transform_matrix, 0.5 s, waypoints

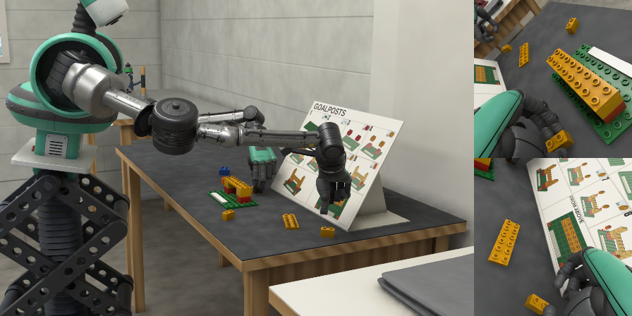R 632 -328 62, 0 0 -100, 40 91 0, 12, tips 17 28 107, 17 66 108, 6 43 74, -10 40 66, -21 39 60. L 539 63 21, 0 0 -100, -6 100 1, 17, tips 15 -31 124, 23 -63 125, 6 -62 125, -10 -40 66, -21 -39 60. Base. Camera 227 -1587 499, 15 96 -23, 99 -15 0
right matrix: -0.914 0.405 0.000 0.632 0.405 0.914 -0.002 -0.328 0.000 -0.002 -1.000 0.062; gripper: 0.012; thumb: 0.017 0.028 0.107; index: 0.017 0.066 0.108; middle: 0.006 0.043 0.074; ring: -0.010 0.040 0.066; little: -0.021 0.039 0.060
left matrix: -0.998 -0.063 -0.004 0.539 -0.063 0.998 0.005 0.063 0.004 0.005 -1.000 0.021; gripper: 0.017; thumb: 0.015 -0.031 0.124; index: 0.023 -0.063 0.125; middle: 0.006 -0.062 0.125; ring: -0.010 -0.040 0.066; little: -0.021 -0.039 0.060
base: 0.000 0.000 0.000

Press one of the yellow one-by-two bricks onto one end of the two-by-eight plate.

right thumb: 0.017 0.027 0.107; middle: 0.006 0.044 0.074; little: -0.021 0.039 0.059
left matrix: -0.999 -0.054 -0.004 0.539 -0.054 0.999 0.005 0.063 0.004 0.005 -1.000 0.021; gripper: 0.000; thumb: 0.015 -0.039 0.122; index: 0.023 -0.058 0.125; middle: 0.006 -0.055 0.124; little: -0.021 -0.039 0.059
